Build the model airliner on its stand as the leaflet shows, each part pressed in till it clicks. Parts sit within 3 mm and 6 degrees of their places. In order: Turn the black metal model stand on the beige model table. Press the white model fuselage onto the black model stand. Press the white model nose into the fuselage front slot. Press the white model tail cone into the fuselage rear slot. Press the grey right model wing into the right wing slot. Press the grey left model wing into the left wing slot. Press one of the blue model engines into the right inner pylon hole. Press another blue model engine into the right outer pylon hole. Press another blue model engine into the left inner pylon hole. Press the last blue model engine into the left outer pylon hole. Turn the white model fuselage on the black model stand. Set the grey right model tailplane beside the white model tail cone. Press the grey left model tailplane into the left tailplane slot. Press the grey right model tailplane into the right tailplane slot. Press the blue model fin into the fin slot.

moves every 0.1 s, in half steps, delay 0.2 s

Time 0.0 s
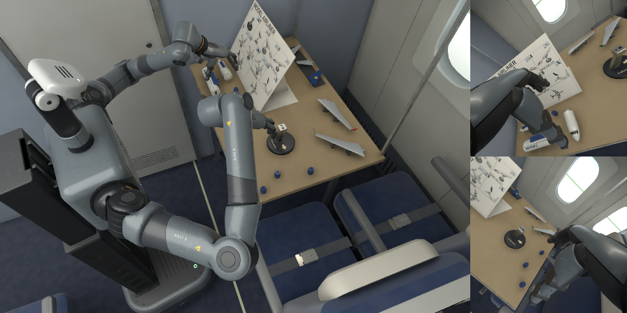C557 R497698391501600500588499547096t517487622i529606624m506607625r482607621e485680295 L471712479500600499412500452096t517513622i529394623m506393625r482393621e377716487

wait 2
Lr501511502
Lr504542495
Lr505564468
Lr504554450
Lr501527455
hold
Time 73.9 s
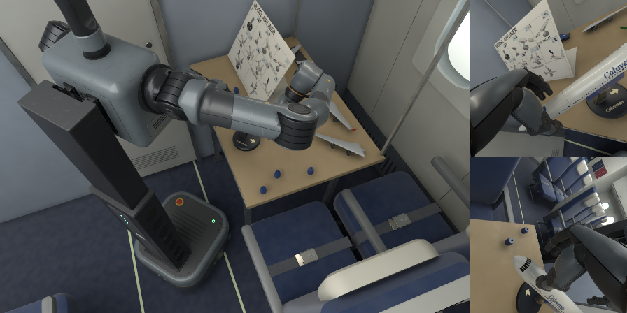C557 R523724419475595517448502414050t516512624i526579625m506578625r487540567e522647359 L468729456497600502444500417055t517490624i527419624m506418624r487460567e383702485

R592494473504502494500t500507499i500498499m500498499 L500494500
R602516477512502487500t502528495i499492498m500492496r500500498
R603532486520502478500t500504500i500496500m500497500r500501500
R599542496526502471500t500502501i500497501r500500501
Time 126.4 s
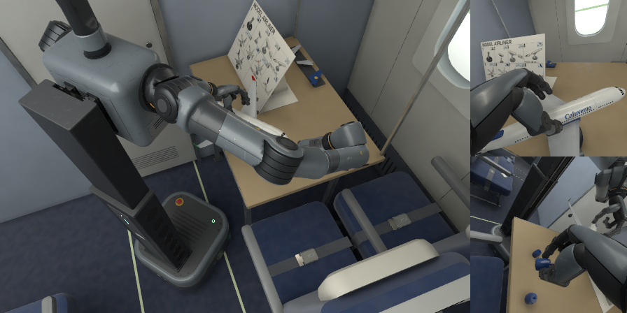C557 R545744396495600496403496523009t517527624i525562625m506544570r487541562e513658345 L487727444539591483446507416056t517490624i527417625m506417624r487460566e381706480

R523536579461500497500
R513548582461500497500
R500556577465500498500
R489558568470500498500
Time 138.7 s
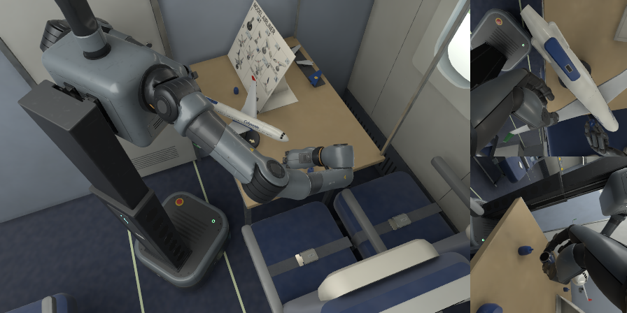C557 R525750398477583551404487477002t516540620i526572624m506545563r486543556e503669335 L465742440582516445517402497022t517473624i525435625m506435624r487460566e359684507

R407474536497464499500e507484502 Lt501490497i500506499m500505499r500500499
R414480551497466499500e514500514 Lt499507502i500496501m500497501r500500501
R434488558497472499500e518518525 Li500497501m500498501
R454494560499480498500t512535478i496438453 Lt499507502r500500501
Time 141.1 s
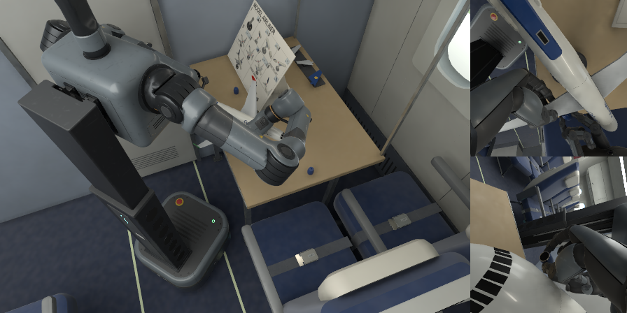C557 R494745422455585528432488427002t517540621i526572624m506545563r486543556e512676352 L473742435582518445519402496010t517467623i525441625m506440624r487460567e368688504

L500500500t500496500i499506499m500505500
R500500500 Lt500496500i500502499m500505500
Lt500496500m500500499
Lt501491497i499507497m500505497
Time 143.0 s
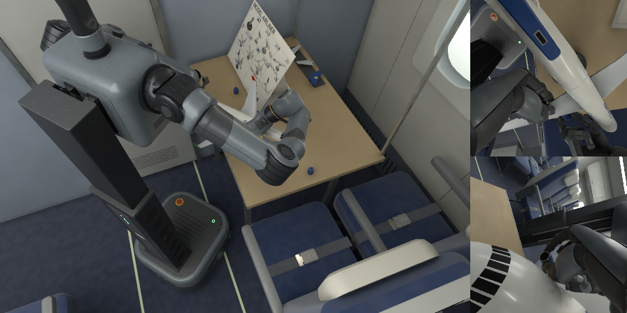C557 R492745424455584529431488428002t517540621i526572624m506545563r486543556e511677352 L473743435582518446519402496000t516459622i524445625m506445624r487459557e368688504

hold
hold
R498500501
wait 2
R494498502499500498500 L503498497
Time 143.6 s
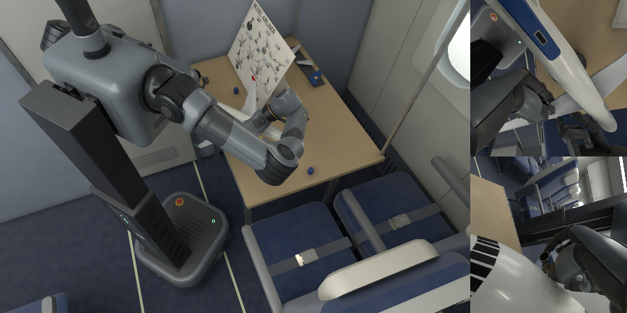C557 R491745424455584529431488428002t517540621i526572624m506545563r486543556e511678353 L473743435582518446519402496000t516459622i524445625m506445624r486457556e368688504

R489498506 L504498494
R488500507 L506498493
R486500509 L510498492
R484500510t509535479 L512498491
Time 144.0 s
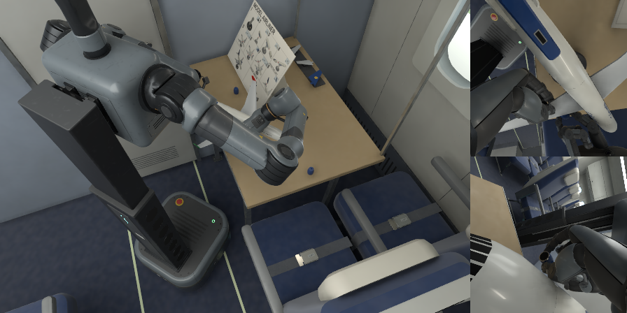C557 R491745425456585528432488428002t518539621i526572624m506545563r486543556e511678353 L473743435582518446519402496000t516459622i524445625m506445624r486457556e368688504

R484500510t507541471i495440461 L513498489
R484500510
R483502511 L515498488
hold
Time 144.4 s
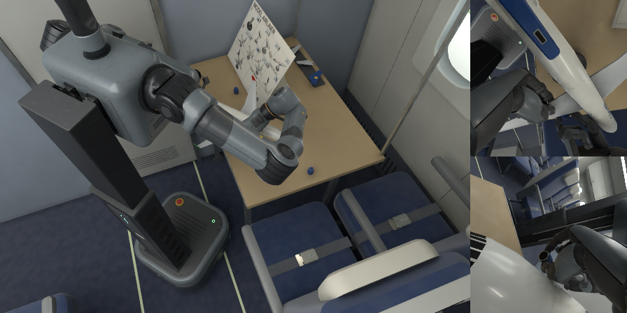C557 R490745425456586527432488428002t518540620i526572624m506545563r486543556e512678353 L473743435582518446519402496000t516459622i524445625m506445624r486457556e368688504

R482500509 L513498489
R487500505 L510498492
R492500503 L506498493
R496500499503502501500 L503498497
R499500498 L499498498
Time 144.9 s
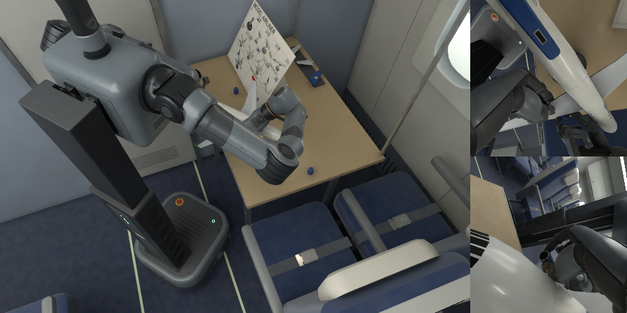C557 R491745425456585527432488428002t517540620i526572624m506545563r486543556e512678353 L473743435582518446519402496000t516459622i524445625m506445624r486457556e368688504

R499500498 L497500499
R501500497 L496500499
hold
hold
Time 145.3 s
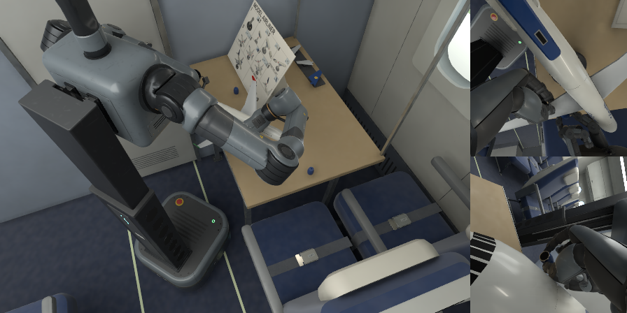C557 R491745425455585528431488429001t516541620i526573624m506545563r486543556e511677353 L473743435582518446519402496000t516459622i524445625m506445624r486457556e368688504

Rt507531481i495450475 Lt507461476i498524488m500521487
Rt502512495i498481496 Lt502485495i499508497m500508497
Rt500499500i500501500 Lt500501500i500499500m500499500
Ri500502500 Lt500501500i500499500
R500500500t500500499i500503499 L498498501t500501499i500498499m500498499
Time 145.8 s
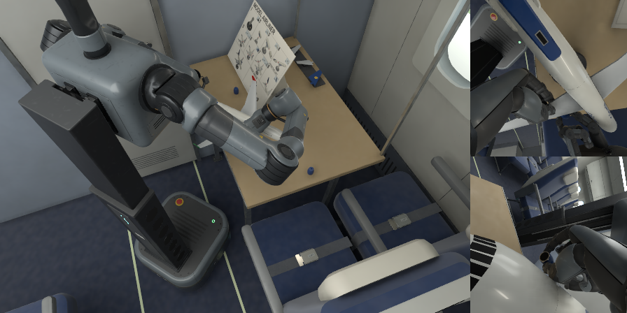C557 R491745424455585528431488429004t515538621i526572625m506545563r486543556e511677353 L473743435582518446519402496000t516461623i524444625m506444625r486457556e368688504

Rt500499500i500502500 Lt500501499i500498499m500498499
Rt500499500i500502500 Lt500505500i501495500m500495500r500501502
Lt500508501i501493500m500493500r500501505
Rt501500499i500499500 Lt500507501i500495500m500496500r500501505
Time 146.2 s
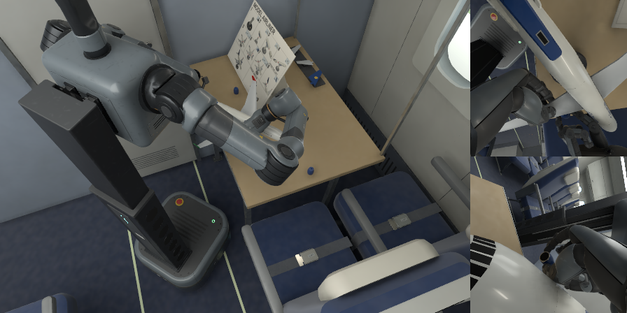C557 R491745424456585529431488428007t515537621i526576625m506545563r486543556e511677352 L473742435582517445519402496008t516464622i525440625m506440624r486457557e368688504

Ri500497500 Li500498500r500501505
R502498499i500496500 L498502501r500501505
R509486495i499496500 L486502509r500501504
R517472489i499496500 L473500519r500501504
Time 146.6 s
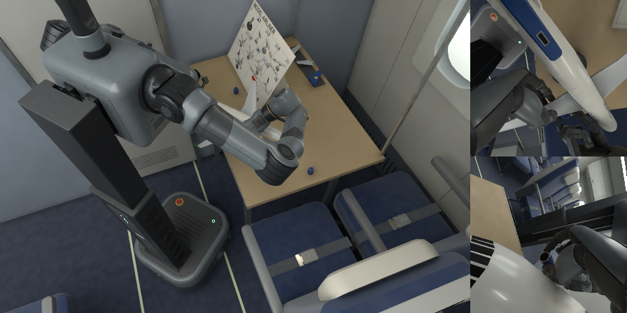C557 R491745424456585529431489428006t516537620i526574625m506545563r486543556e511677352 L472742435582517445519402496016t516469623i525436625m506437624r487459564e367688504

R522462485 L464498524
R524458483t500497501m500500502r500499502 L460500525
R525456482t500489503i500499500m500499506r500499505 L463500522
R527456480t500486503i500501500m500498507r500497506 L472500517
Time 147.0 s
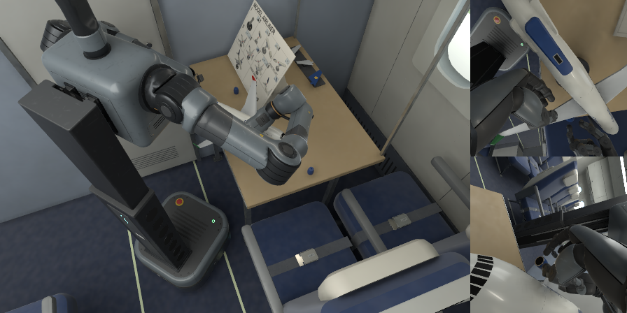C557 R496736421456585529431489428005t516536620i526570625m506545564r487542557e513671350 L465742440582518446519402496017t516469623i525436625m506437624r487460567e360685506

R527454480500502500500t501487502i500502500m500499507r500498506e499466481 L484500510
R528452479501510502500t501492501m500500506r500499505
R535456468506526504500r500500504
R541466455510542505500t500498501
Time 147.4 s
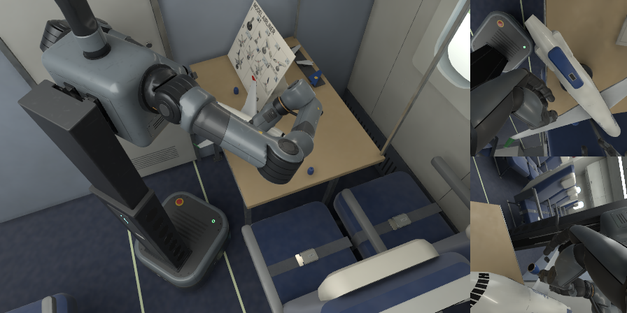C557 R502726417457584532427489432019t517522623i526572625m506543573r487540564e513663345 L462742442582517445519402496017t516469623i525436625m506437624r487460567e356683507

R542492446511552507500
R543518442511556507500m500500501
R543542444513556506500
R540560447513556506500
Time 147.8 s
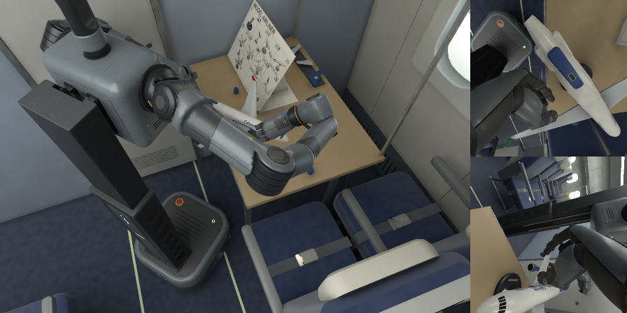C557 R511725407468580551409490459021t517520624i526572625m506543574r487540566e502657331 L462742442582517445519402496017t516469623i525436625m506437624r487460567e356683507

R534578453513556506500
R530590459513554506500
R522594468510550505500
R516590479508542504500
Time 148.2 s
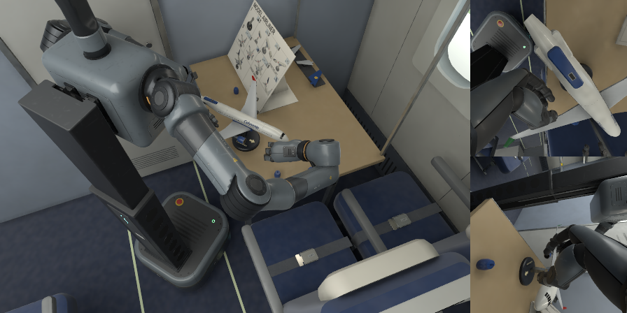C557 R520740398489573568401487498021t517520624i526572625m506543575r487540566e489667323 L462742442582518445519402496017t516470623i525436625m506437624r487460567e356683507

R508574493505530502500
R503552501503520501500
R501526504502510499500
L500500500
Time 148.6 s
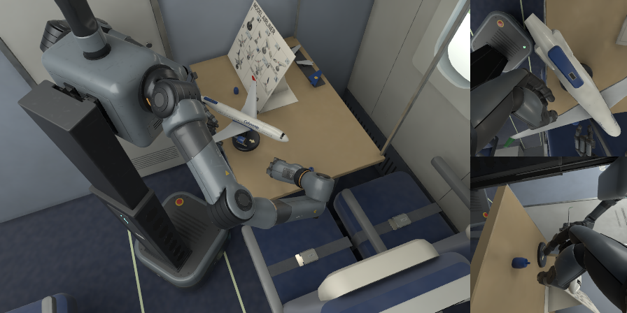C557 R523756395504569572404484521021t517520624i526572625m506543575r487540566e482678324 L462742442582518445519402496017t516469623i525436625m506437624r487460567e356683507

hold
hold
R498518501501500502500
R495536504
R495540504
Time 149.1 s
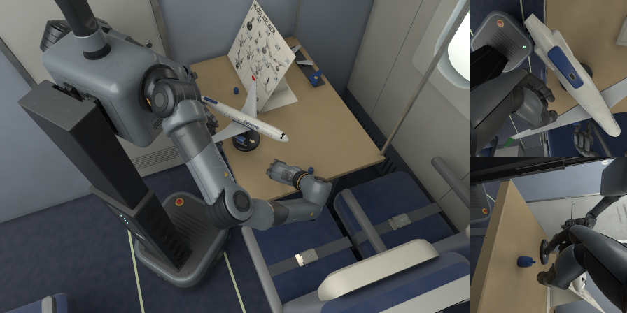C557 R523758395504569573404483522021t517520624i526572625m506543575r487540566e482680325 L462742442582517445519402496017t516470623i525436625m506437624r487460567e356683507

R497534503
R497528503500500500500
R498522505
R499512504
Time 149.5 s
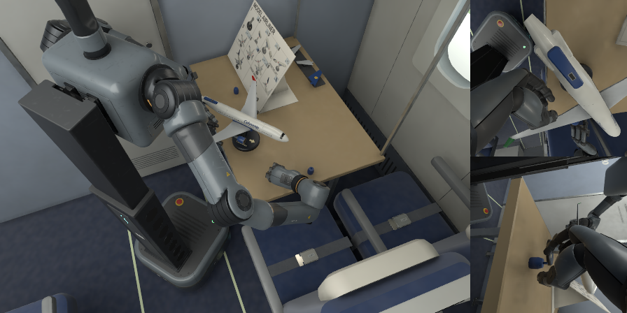C557 R522765396504568573404483522021t517520624i526572625m506543575r487540566e483685328 L462742442582518445519402496017t516469623i525436625m506437624r487460567e356683507

hold
hold
Rt500504500i500498500
Rt500506500i499496500
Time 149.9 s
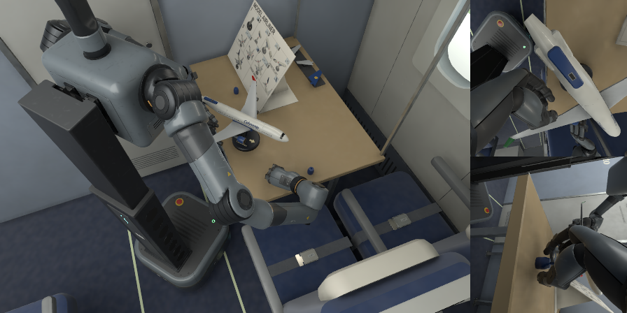C557 R522768397504568573404483522021t517520624i526572625m506543575r487540566e483686329 L462742442582518445519402496017t516470623i525436625m506437624r487460567e356683507

hold
Rt500505500i499496500
Rt500504500i499496500
Rt500504500i499496500
Rt500504500i499496500
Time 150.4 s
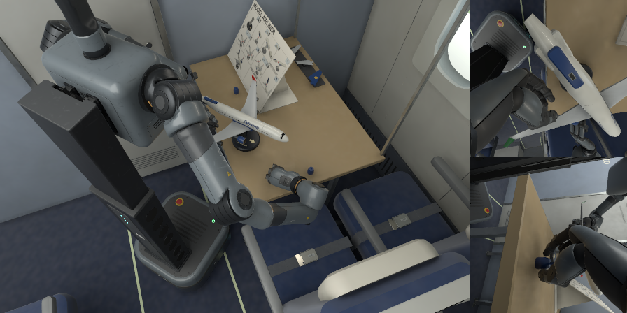C557 R522768397504568573404483522011t517527624i525567625m506543575r487540566e483686329 L462742442582518445519402496017t516469623i525436625m506437624r487460567e356683507

Rt500501500i500499500
Rt501504499i500497499m500500498r500501499
Rm500500497r500500498
Rt501505499i500495499r500500497
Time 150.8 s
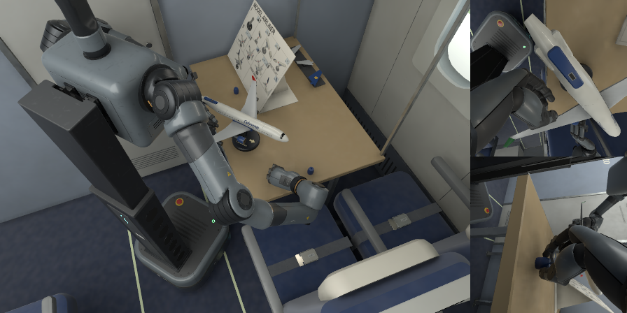C557 R522768397504568573404483522009t516529624i525566625m506543575r487540566e483686329 L462742442582517445519402496017t516469623i525436625m506437624r487460567e356683507

R500492500m500500497r500500497
R500482500m500500497
R499470498r500501498e494488489
R500462500
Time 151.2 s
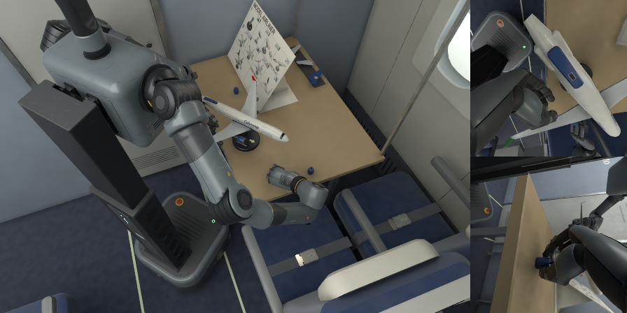C557 R522766397504568573404483522009t517529624i525565625m506544571r487540563e483684328 L462742442582518445519402496017t516469623i525436625m506437624r487460567e356683507

R500462500
R500466500
R500480500
hold
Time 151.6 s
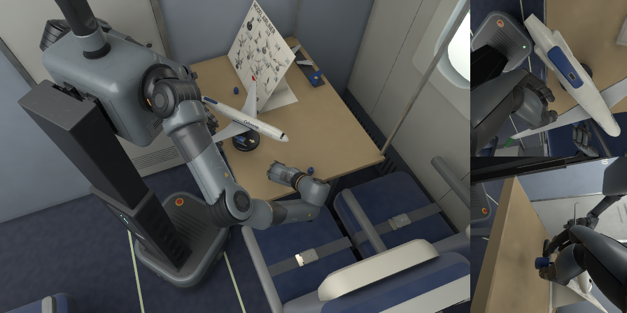C557 R522759396504569573404483522008t517529624i525565625m506543570r487541561e481680325 L462742442582517445519402496017t516469623i525436625m506437624r487460567e356683507

hold
R500500500
R501496497
R515482488492500503500
R535464479482502504500
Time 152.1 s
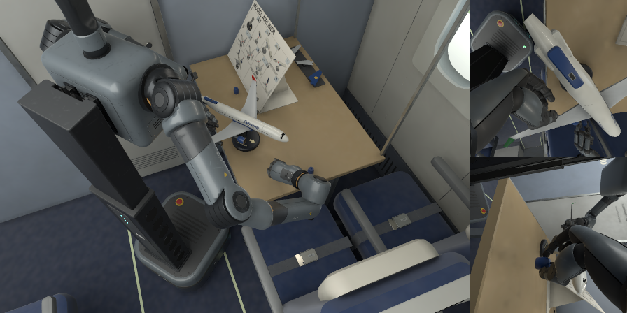C557 R522757397504568573404483522008t517529624i525565625m506543570r487541561e481680325 L462742442582518445519402496017t516470623i525436625m506437624r487460567e356683507

R558448477469504507500
R573442484455504510500
R575448500447504511500
R569460519445506512500
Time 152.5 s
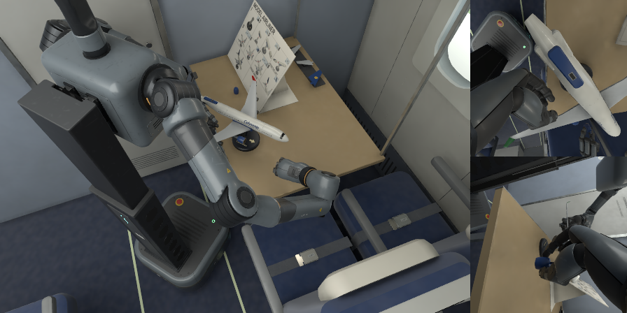C557 R533748391502583556405483528008t517529624i525565625m506543570r487541561e491669325 L462742442582517445518402496017t516469623i525436625m506437624r487460567e356683507

R559476534445506512500
R552490543442506511500
R544502550444506510500e564518587
R534514558446506509500e555542597
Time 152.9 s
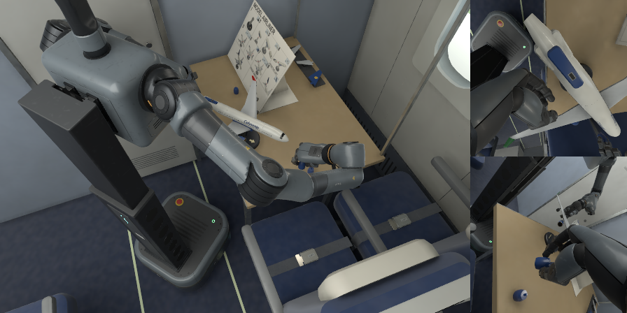C557 R546742396496598518408489537008t517529624i525565625m506543570r487541561e508662339 L462742442582518446519402496017t516469623i525436625m506437624r487460567e356683507

R520534567446506509500e548556612
R511550577444506510500
R497564580450504510500
R483572576458504507500
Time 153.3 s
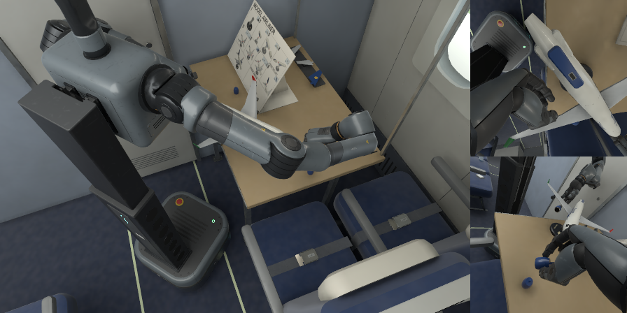C557 R551749408487596477411499545008t517529624i525565625m506543570r487541561e518673363 L462742442582518445519402496017t516469623i525436625m506437624r487460567e356683507

R475566560470502505500
R475552541480500503500
R479538525487500500500
R485530518493500498500
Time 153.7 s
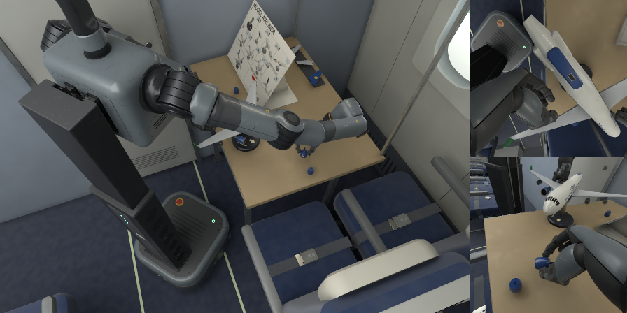C557 R546763420482587454411506546008t517529624i525565625m506543570r487541561e518683389 L462742442582518446519402496017t516469623i525436625m506437624r487460567e356683507

R493518509497500499500
hold
R498502501
hold
